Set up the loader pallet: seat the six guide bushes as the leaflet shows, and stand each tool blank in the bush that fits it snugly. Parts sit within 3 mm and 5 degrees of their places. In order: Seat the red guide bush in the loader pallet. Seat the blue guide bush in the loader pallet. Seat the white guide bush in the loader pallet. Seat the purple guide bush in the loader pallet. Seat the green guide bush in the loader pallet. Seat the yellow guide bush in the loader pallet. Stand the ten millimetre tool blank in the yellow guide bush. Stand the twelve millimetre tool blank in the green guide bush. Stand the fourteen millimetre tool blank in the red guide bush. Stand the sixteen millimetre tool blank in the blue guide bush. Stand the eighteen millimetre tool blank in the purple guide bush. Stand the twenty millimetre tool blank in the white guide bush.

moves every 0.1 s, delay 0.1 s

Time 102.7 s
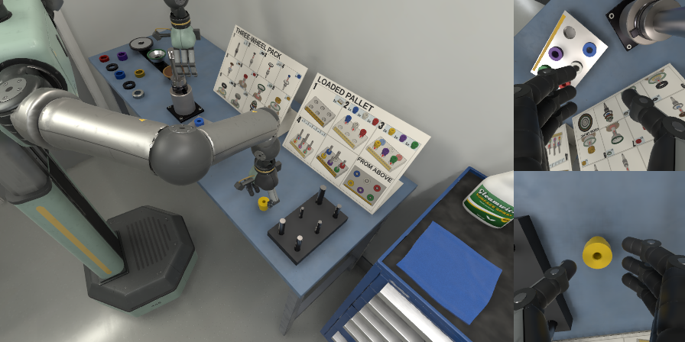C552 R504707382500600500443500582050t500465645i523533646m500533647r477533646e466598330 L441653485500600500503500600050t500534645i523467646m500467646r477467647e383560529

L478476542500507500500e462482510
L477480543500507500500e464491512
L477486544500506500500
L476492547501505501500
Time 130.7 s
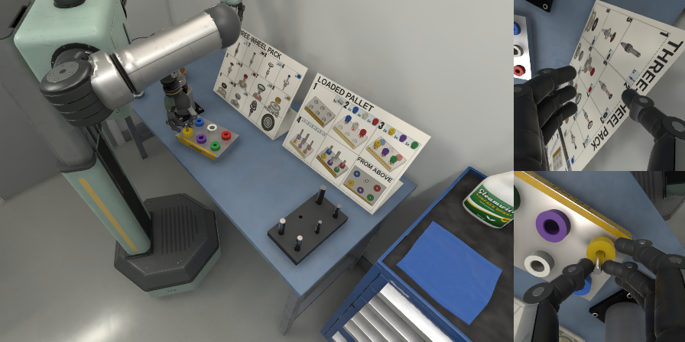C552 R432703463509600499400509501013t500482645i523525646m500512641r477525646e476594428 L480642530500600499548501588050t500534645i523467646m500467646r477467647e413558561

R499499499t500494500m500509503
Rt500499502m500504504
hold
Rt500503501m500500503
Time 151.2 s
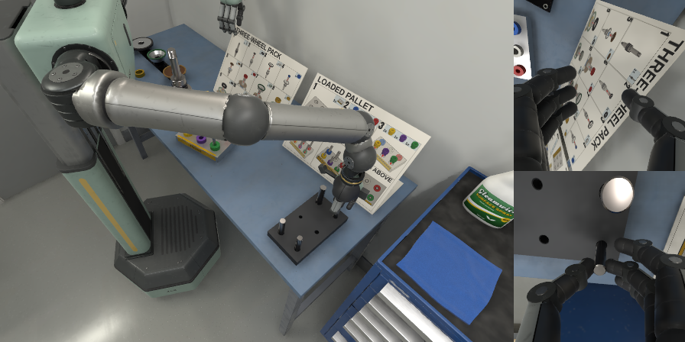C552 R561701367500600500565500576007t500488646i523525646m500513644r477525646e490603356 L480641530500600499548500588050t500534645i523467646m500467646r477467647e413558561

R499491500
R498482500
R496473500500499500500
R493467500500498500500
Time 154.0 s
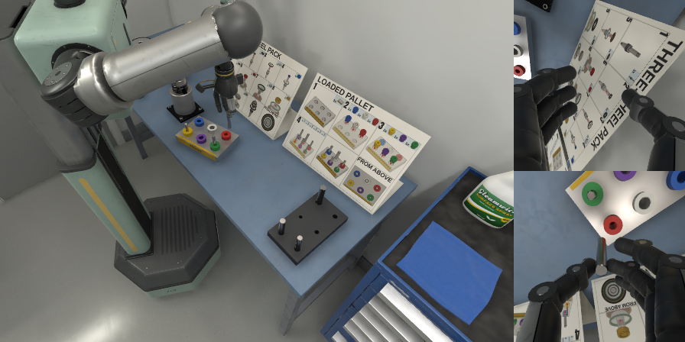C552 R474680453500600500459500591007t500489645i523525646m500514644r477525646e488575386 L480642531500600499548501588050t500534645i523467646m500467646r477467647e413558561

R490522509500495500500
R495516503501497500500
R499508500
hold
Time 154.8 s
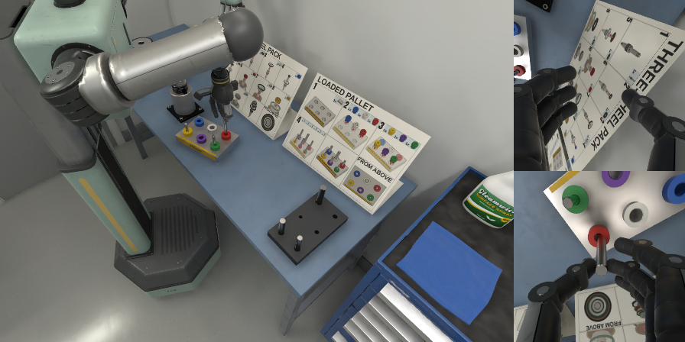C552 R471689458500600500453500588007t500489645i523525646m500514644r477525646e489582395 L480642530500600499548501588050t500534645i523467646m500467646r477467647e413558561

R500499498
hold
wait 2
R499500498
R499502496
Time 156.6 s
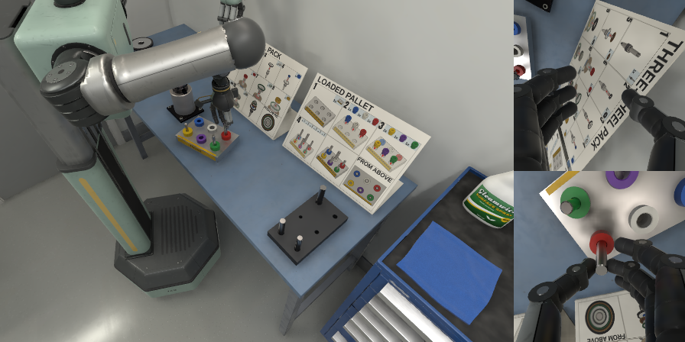C552 R471696456500600500453500588007t500489645i523525646m500514644r477525646e490587395 L480642530500600499548501588050t500534645i523467646m500467646r477467647e413558561

R499504500
R499504500
R499505499
R499505499
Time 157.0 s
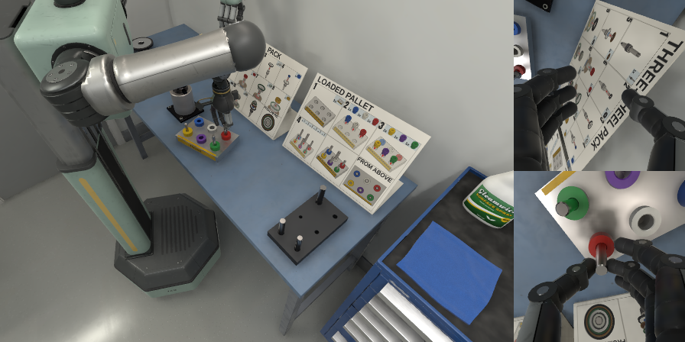C552 R471698457500600500453500588007t500489645i523525646m500514644r477525646e490588396 L480642530500600499548501588050t500534645i523467646m500467646r477467647e413558561

R499504499
R499504499
hold
hold
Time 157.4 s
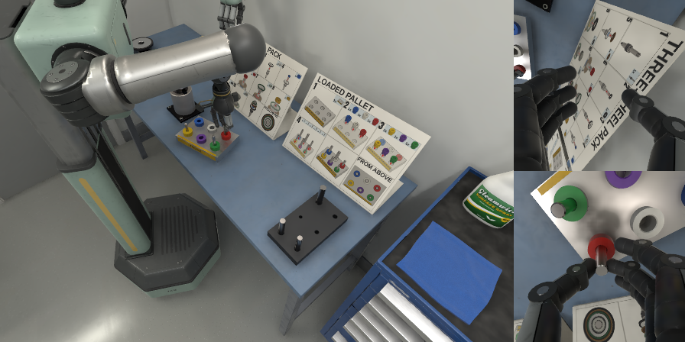C552 R471700457500600500453500588007t500489645i523525646m500514644r477525646e490590396 L480642530500600499548501588050t500534645i523467646m500467646r477467647e413558561

hold
Rt500487500m500504499
Rt500486498m500508498
Rt500489496m500508498
Rt500484498m500511499
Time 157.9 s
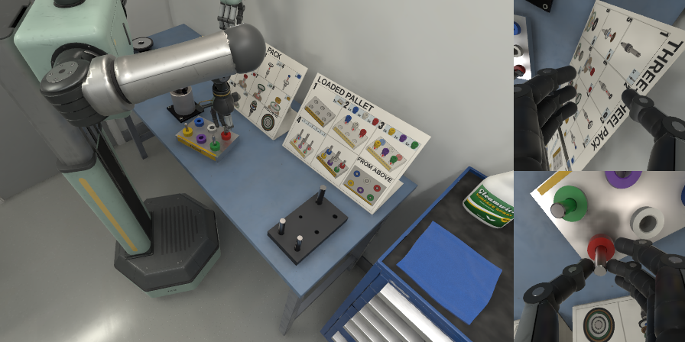C552 R471701457500600500453500588016t500482645i523525646m500517643r477525646e490590396 L480642530500600499548501588050t500534645i523467646m500467646r477467647e413558561

Rt500492501m500507502
Rt500497502m500502503
Rm500499503
Rt500502501m500498502
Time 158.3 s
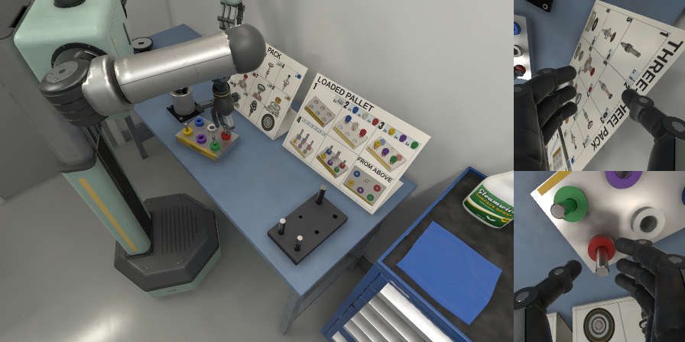C552 R471701457500600500453500588037t500471644i523525646m500526644r477525646e490590396 L480642530500600499548501588050t500534645i523467646m500467646r477467647e413558561

Rm500499502
hold
Rt500501500
hold
R500498499
R500492499e499492499
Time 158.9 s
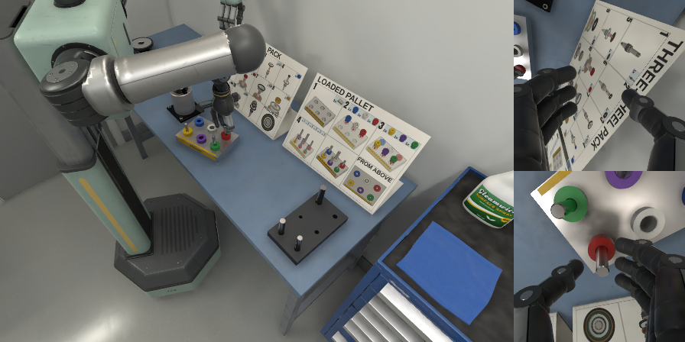C552 R471701457500600500453500588034t500473645i523525646m500525647r477525646e490590396 L480642530500600499548501588050t500534645i523467646m500467646r477467647e413558561

R500483498
R501474495500502500500
R503469489500504500500
R509468479500506500500
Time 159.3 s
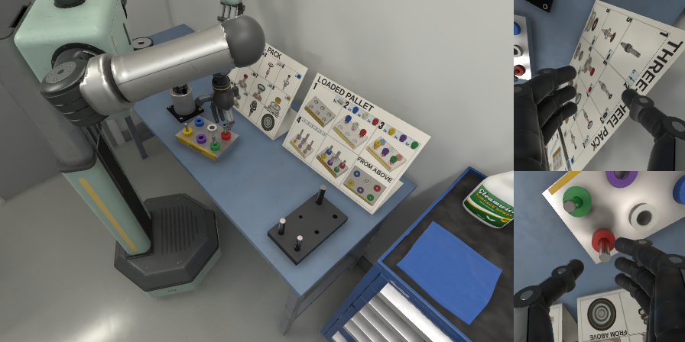C552 R471692456500600500455500589033t500473645i523525646m500525647r477525646e489585394 L480642531500600499548501588050t500534645i523467646m500467646r477467647e413558561

R516470467500508500500
R520476459500510500500e498483453
R521483455500511500500e496488451
R523488453500512500500e494493450
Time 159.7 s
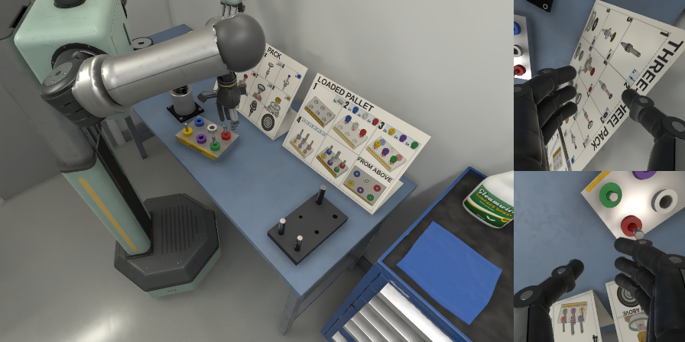C552 R479680441501600501467499595033t500473645i523525646m500525647r477525646e489577377 L480642530500600499548501588050t500534645i523467646m500467646r477467647e413558561

R523491452499512501500
R523493452499513501500
R523495452500513500500
R522496452500513499500e485502457
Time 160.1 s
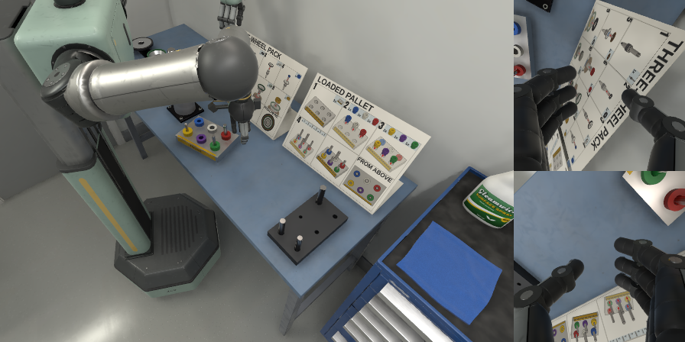C552 R489677420500600501486499599033t500473645i523525646m500525647r477525646e485575354 L480642530500600499548501588050t500534645i523467646m500467646r477467647e413558561

R523496451499514500500e483500459
R523496453499514500500
R524497452499515500500
R523498453500514500500
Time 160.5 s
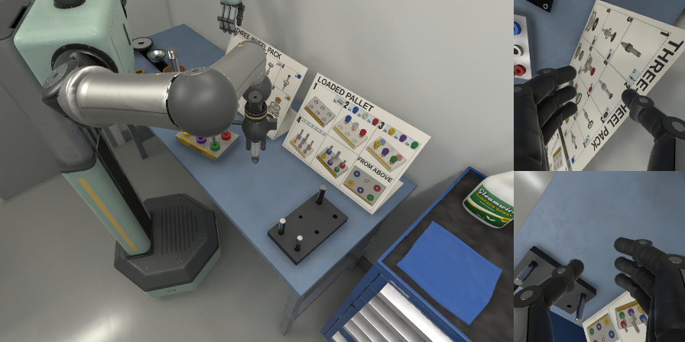C552 R499675398500600500507500600033t500473645i523525646m500525647r477525646e477576335 L480641530500600499548501588050t500534645i523467646m500467646r477467647e413558561

R523499452500514499500
R523499453499514499500e485506478
R524499452499514500500e486503482
R524500453500513500500e488505485
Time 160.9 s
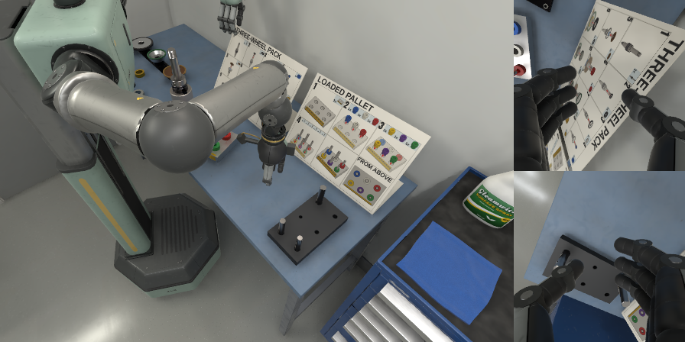C552 R510675377500600501529500596033t500473645i523525646m500525647r477525646e469580322 L480641530500600499548500588050t500534645i523467646m500467646r477467647e413558561

R522503454499512499500e490507487
R522506453499512499500e493508490
R523509454499512500500e497509494
R521516457499511500500e501510498
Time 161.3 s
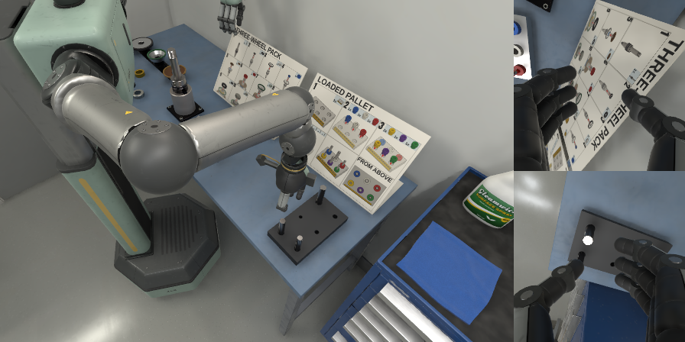C552 R521677356500600501547500588033t500473645i523525646m500525647r477525646e464583315 L480641530500600499548500588050t500534645i523467646m500467646r477467647e413558561

R518522463500509499500e503511500
R512525474500507499500
R507527484499505499500
R503526493499503499500e507516503
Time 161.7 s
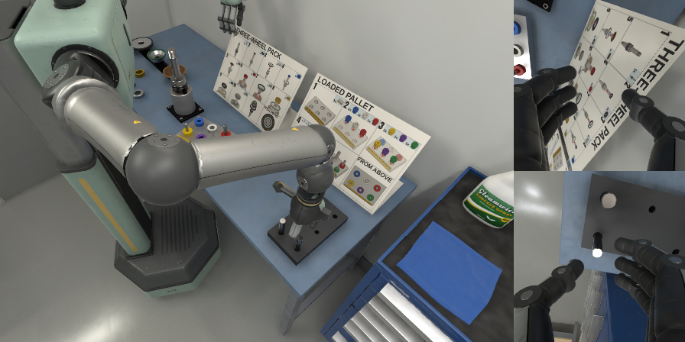C552 R528688341500600501558500582033t500473645i523525646m500525647r477525646e464588314 L480641530500600499548500588050t500534645i523467646m500467646r477467647e413558561

R500524499e506518502
R499520501e505512503
R498516501e504509503
R498507500e502506501
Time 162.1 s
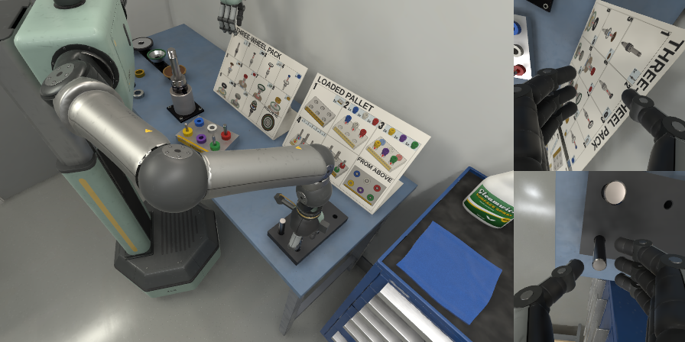C552 R528698340500600500559500581033t500473645i523525646m500525647r477525646e466594315 L480642530500600499548500588050t500534645i523467646m500467646r477467647e413558561

R499501500e501504500
hold
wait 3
R498499501
R498499502
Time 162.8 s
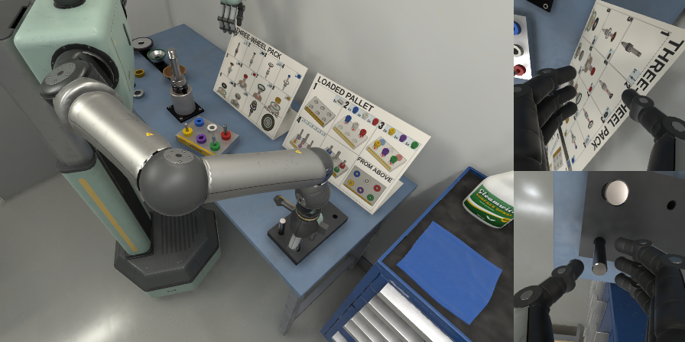C552 R528700340500600500559500581033t500473645i523525646m500525647r477525646e466596315 L480641530500600499548500588050t500534645i523467646m500467646r477467647e413558561

hold
hold
hold
Rt500512500m500490500
Rm500482494
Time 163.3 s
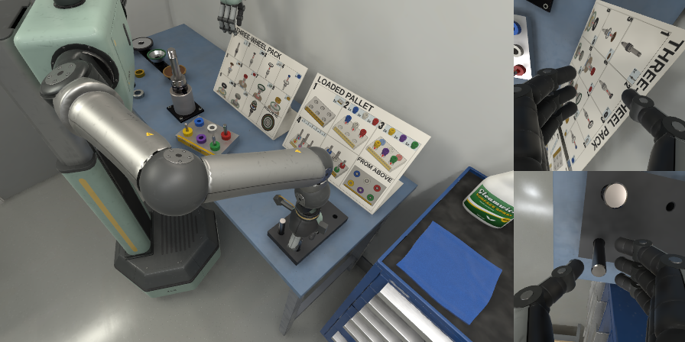C552 R528700341500600500559500581033t500473645i523525646m500525647r477525646e466596315 L480641530500600499548500588050t500534645i523467646m500467646r477467647e413558561

Rm500482494
Rm500483492
Rt500506499m500483491
Rt500509498
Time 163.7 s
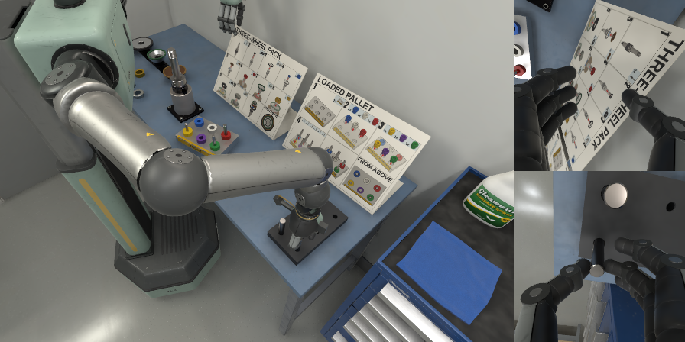C552 R528700341500600500559500581011t500482646i523525646m500511643r477525646e466596315 L480641530500600499548500588050t500534645i523467646m500467646r477467647e413558561

Rt500513497m500484491
Rt500517496m500484491
Rt500519494
Rt500521492
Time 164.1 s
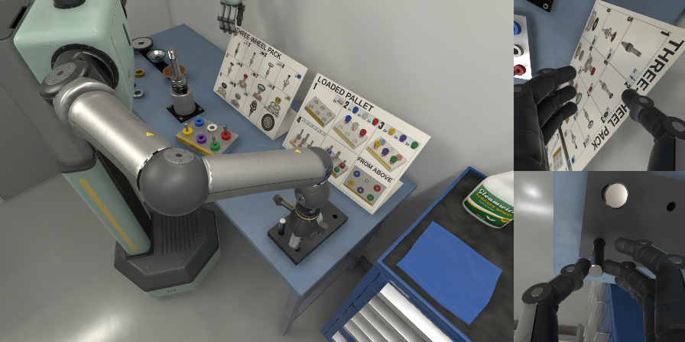C552 R528700341500600500559500581010t500483646i523525646m500510643r477525646e466596315 L480641530500600499548500588050t500534645i523467646m500467646r477467647e413558561

hold
hold
R499491501
R499483501
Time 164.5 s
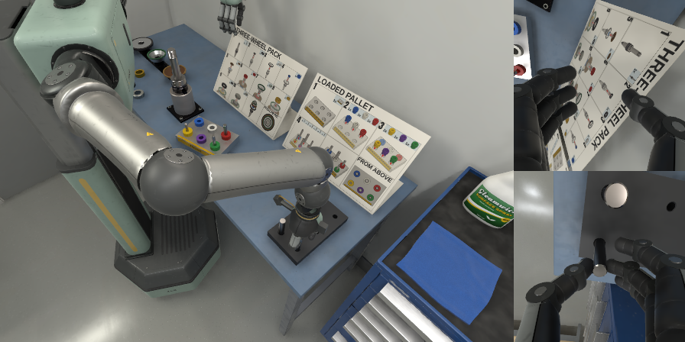C552 R528700341500600500559500581009t500486646i523525646m500513643r477525646e466596315 L480641530500600499548500588050t500534645i523467646m500467646r477467647e413558561

R499474502500499500500
R499467505500497500500
R499462515500494500500
R497460526500492500500e505481509
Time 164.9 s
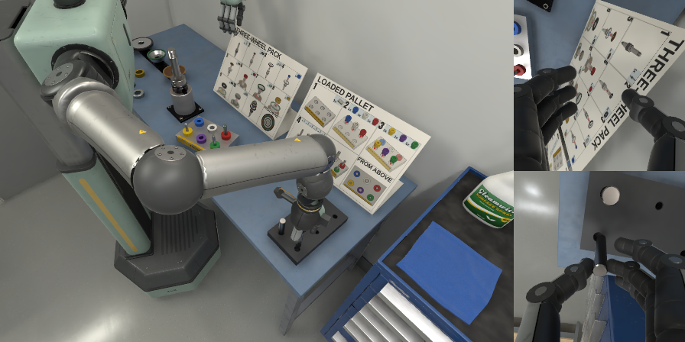C552 R528690342500600500557500582009t500486646i523525646m500514644r477525646e465593314 L480641530500600499548500588050t500534645i523467646m500467646r477467647e413558561

R493464536500490500500e507480512
R489469543500489500500e509483514
R484477546500488501500e509482515
R479483546500488501500e509481516
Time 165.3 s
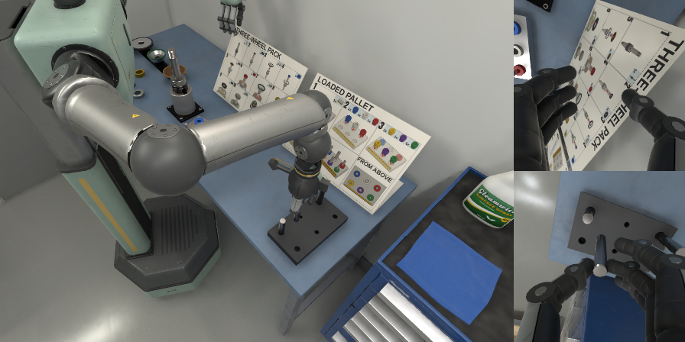C552 R526674356501600500545500589009t500486646i523525646m500514644r477525646e466585317 L480642530500600499548500588050t500534645i523467646m500467646r477467647e413558561

R475488546500487500500e509485516
R473491545501486500500e509490515
R472494544501486500500e510493516
R470495545500486500500e511487521
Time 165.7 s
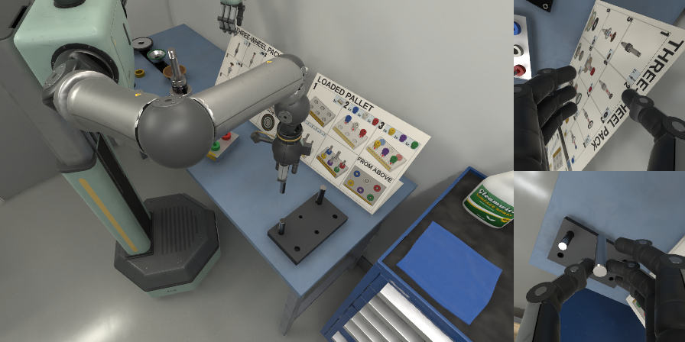C552 R516669377500600500526500597009t500486646i523525646m500514644r477525646e469578323 L480642530500600499548501588050t500534645i523467646m500467646r477467647e413558561

R468496544500485501500e511482525
R467497542501485501500e511486527
R467498542501485500500e512490527
R466498542501484500500e513492530
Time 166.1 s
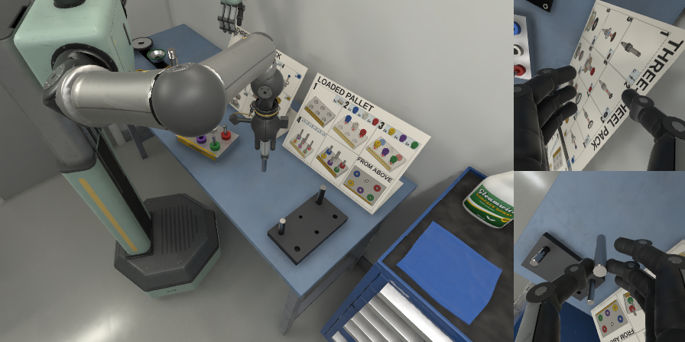C552 R503668396500600500504500600009t500486646i523525646m500514644r477525646e474572333 L480642530500600499548500588050t500534645i523467646m500467646r477467647e413558561

R467498541501484500500e513493532
R467498540500485501500e513494535
R466498541500484501500e512493539
R466498541501484500500e509493542
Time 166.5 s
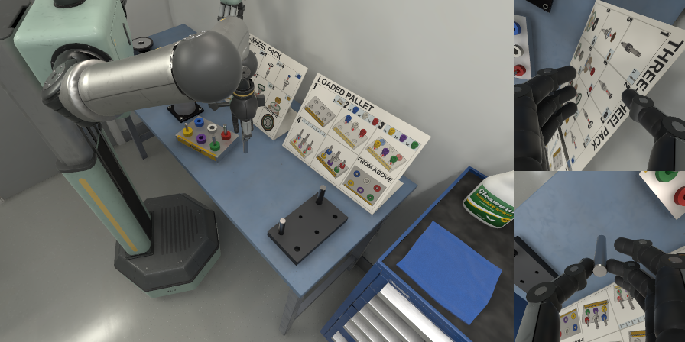C552 R489667415500600500480500598009t500486646i523525646m500514644r477525646e480568347 L480642530500600499548500588050t500534645i523467646m500467646r477467647e413558561

R467498541501485500500
R467498541500485500500
R467499542500485500500
R467500542501486501500e500497550
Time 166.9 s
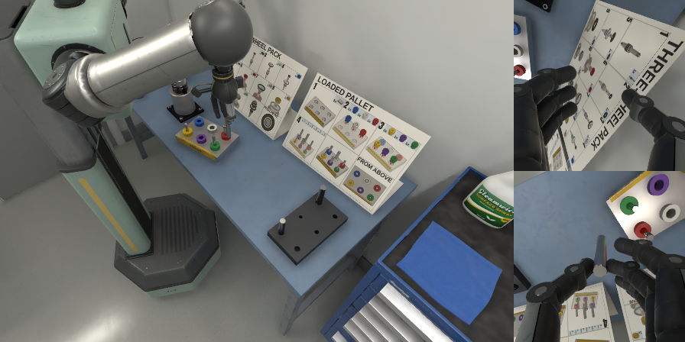C552 R474667434501600500457501590009t500486646i523525646m500514644r477525646e483565367 L480642530500600499548500588050t500534645i523467646m500467646r477467647e413558561

R468501540501487501500
R468502541501486500500
R468506541501487500500
R469509541501488500500
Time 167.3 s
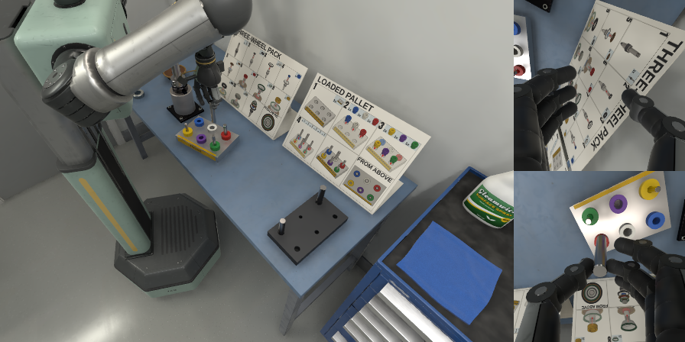C552 R460668453500600500438500579009t500486646i523525646m500514644r477525646e483564390 L480642530500600499548501588050t500534645i523467646m500467646r477467647e413558561

R470514539500489500500
R471520536500489500500
R477524526501491500500
R484525517501493500500
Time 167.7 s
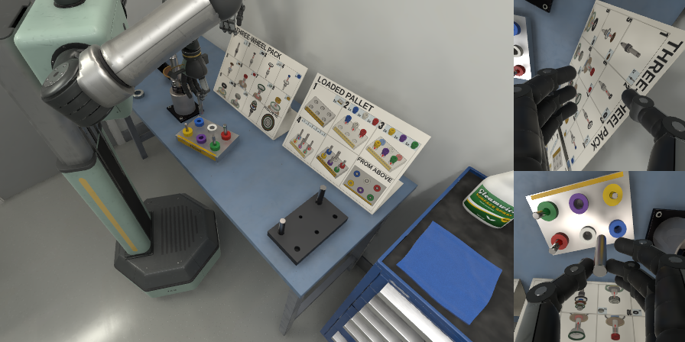C552 R447675471500600499425500567009t500486646i523525646m500514644r477525646e478570413 L480642531500600499548501588050t500534645i523467646m500467646r477467647e413558561

R491521508501496500500
R496516502501497500500
R498510500
R499505499
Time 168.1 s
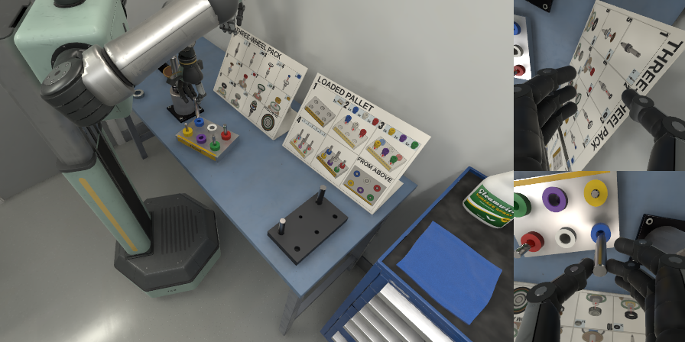C552 R443685477500600500421500561009t500486646i523525646m500514644r477525646e476576421 L480642530500600499548501588050t500534645i523467646m500467646r477467647e414558561

R499502498
hold
hold
hold
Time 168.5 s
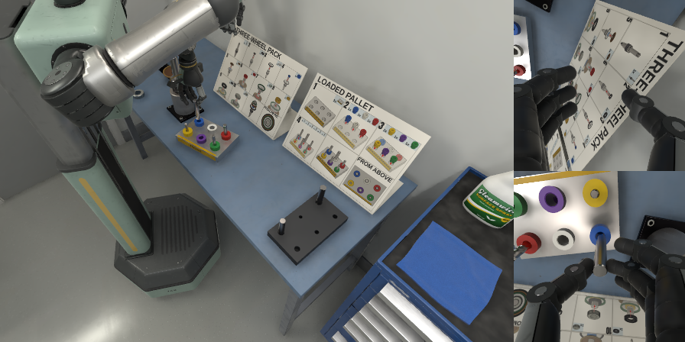C552 R443687477500600500420500560009t500486646i523525646m500514644r477525646e476577422 L480642530500600499548501588050t500534645i523467646m500467646r477467647e413558561

hold
hold
R500499498
hold
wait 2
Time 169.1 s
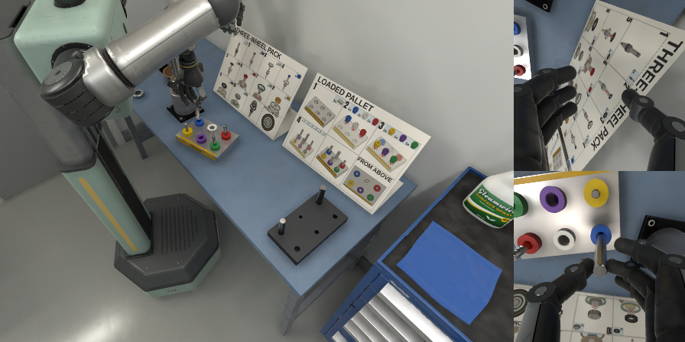C552 R443687476500600500420500560009t500486646i523525646m500514644r477525646e476577422 L480642530500600499548501588050t500534645i523467646m500467646r477467647e413558561

R499500498
R499502498
R499504499
R500505499
R500505499
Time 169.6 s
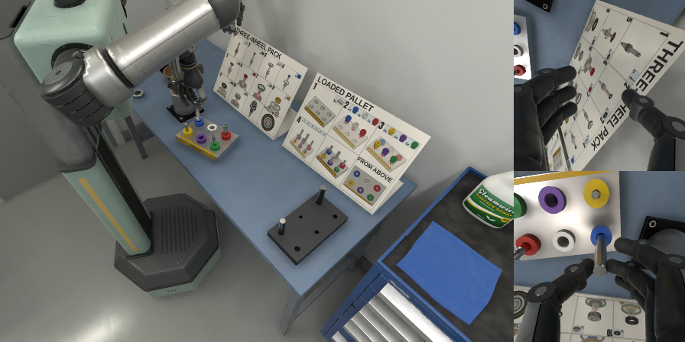C552 R443688476500600500420500560009t500486646i523525646m500514644r477525646e476578422 L480642530500600499548501588050t500534645i523467646m500467646r477467647e413558561

R499504499
R498504498
R498505499
R499505499
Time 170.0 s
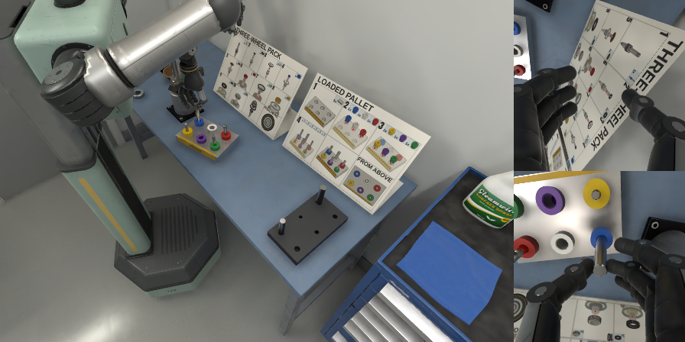C552 R443691476500600500420500560009t500486646i523525646m500514644r477525646e477580423 L480642530500600499548501588050t500534645i523467646m500467646r477467647e413558561

R499504499
R499504499
R499505499
R499505499
